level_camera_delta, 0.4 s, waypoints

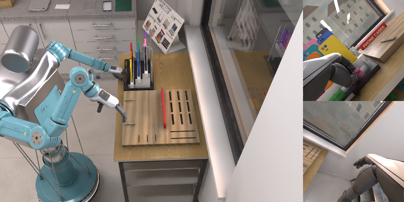R -170 940 767, 0 100 0, 94 0 -35, 96, tips 15 -12 123, 21 106 124, 4 106 125. L -197 1424 1473, 48 88 -4, -87 48 10, 0, tips 17 -45 121, 22 -59 124, 4 -56 124. Base. Camera 1466, 0 75 67, 100 0 0

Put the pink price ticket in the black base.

R501500500500500500500 L505507498502500500500t500491496i500506498m500505498 B500500500
